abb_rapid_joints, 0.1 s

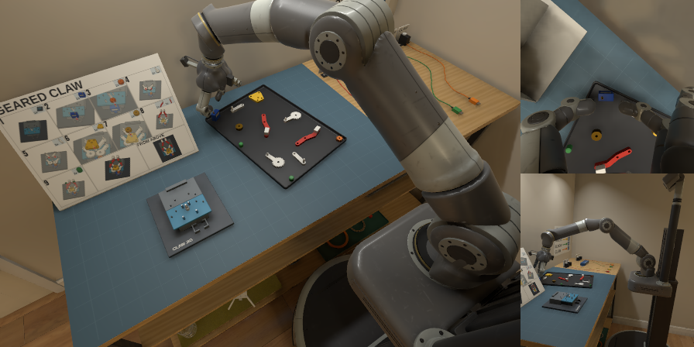R joints -16 48 -3 64 -15 65 50, 788 198 866, 21 7 -98, 58 -81 7, 35, tips 0 -31 158, 30 122 159, 0 28 160, -30 122 159. Torso joints 628. Base. Camera 53 415 1474, 53 -27 -80, -50 -87 -4
MoveAbsJ [-16.3,47.7,-2.5,64.0,-14.5,65.1,49.7], vmax, fine, tool0;
g_MoveTo 35.5;
Set_thumb [0.0,-30.5,158.3];
Set_index [30.3,122.1,159.3];
Set_middle [0.0,28.3,160.3];
Set_ring [-30.3,122.0,159.4];
Set_torso [627.6];
Set_base [0.0,0.0,0.0];

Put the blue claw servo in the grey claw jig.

MoveAbsJ [-16.4,48.0,-2.5,64.5,-14.2,64.0,50.2], vmax, fine, tool0;
g_MoveTo 35.3;
Set_thumb [0.0,-30.5,158.4];
Set_index [30.3,125.4,156.1];
Set_middle [0.0,27.9,160.5];
Set_ring [-30.3,125.3,156.2];
